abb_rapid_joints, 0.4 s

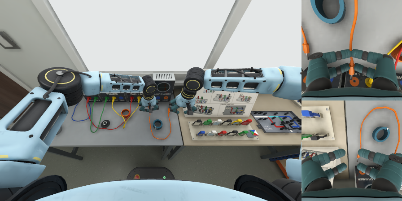R joints 107 46 -116 116 94 -73 -24, 419 -162 125, 0 0 -100, 0 100 0, 23, tips 19 -20 109, 19 20 109, -19 20 109, -19 -19 109. L joints 90 11 -113 80 94 -67 -15, 482 9 41, 1 0 -100, -12 99 0, 0, tips 19 6 105, 19 -5 105, -19 -11 107, -19 11 106. Torso joints 678. Base. Head 0 52. Camera 129 -1 591, 61 0 -79, 0 -100 0
T_ROB_R: MoveAbsJ [106.7,46.4,-115.7,116.0,94.4,-72.8,-23.6], vmax, fine, tool0;
T_ROB_R: g_MoveTo 23.4;
T_ROB_R: Set_thumb [18.6,-19.7,109.1];
T_ROB_R: Set_index [18.6,20.0,109.2];
T_ROB_R: Set_middle [-18.6,19.6,109.1];
T_ROB_R: Set_ring [-18.6,-19.5,109.2];
T_ROB_L: MoveAbsJ [90.4,10.7,-113.0,79.5,94.2,-67.1,-15.3], vmax, fine, tool0;
T_ROB_L: g_MoveTo 0.0;
T_ROB_L: Set_thumb [18.6,5.5,105.2];
T_ROB_L: Set_index [18.6,-5.5,105.2];
T_ROB_L: Set_middle [-18.6,-10.7,106.5];
T_ROB_L: Set_ring [-18.6,11.3,106.5];
Set_torso [677.5];
Set_base [0.0,0.0,0.0];
Set_head [-0.1,51.9];

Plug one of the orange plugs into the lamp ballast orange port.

T_ROB_R: MoveAbsJ [106.5,46.4,-115.8,115.9,94.3,-72.7,-23.7], vmax, fine, tool0;
T_ROB_R: g_MoveTo 23.9;
T_ROB_R: Set_thumb [18.6,-20.4,108.7];
T_ROB_R: Set_index [18.6,20.3,109.2];
T_ROB_R: Set_middle [-18.6,20.0,108.8];
T_ROB_R: Set_ring [-18.6,-19.4,109.3];
T_ROB_L: MoveAbsJ [90.1,13.2,-113.3,79.2,94.7,-66.9,-24.8], vmax, fine, tool0;
T_ROB_L: Set_thumb [18.8,-5.3,95.5];
T_ROB_L: Set_index [18.6,11.5,89.2];
T_ROB_L: Set_middle [-18.6,8.3,88.3];
T_ROB_L: Set_ring [-18.6,-7.8,88.2];
Set_torso [678.4];
Set_base [0.0,0.1,0.0];
Set_head [-0.2,51.9];
